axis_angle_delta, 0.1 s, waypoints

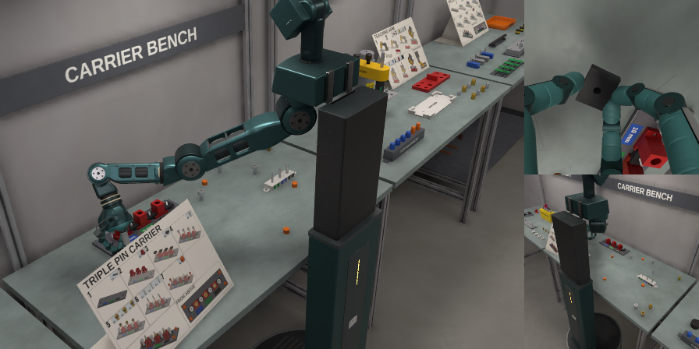R 389 469 85, 5 5 -100, 99 -11 5, 21, tips 0 -38 152, 8 5 150, -7 4 152. Base. Camera -856 1192 1174, 57 -64 -52, -75 -66 -1

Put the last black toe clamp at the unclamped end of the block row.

position: 3.6 0.5 0.5; rotation: 0.09 -0.29 0.95 43.8; gripper: 0.6; thumb: 0.0 0.7 -0.2; index: -0.2 -0.1 -0.1; middle: 0.6 -0.4 -0.4
base: 0.0 0.0 0.0
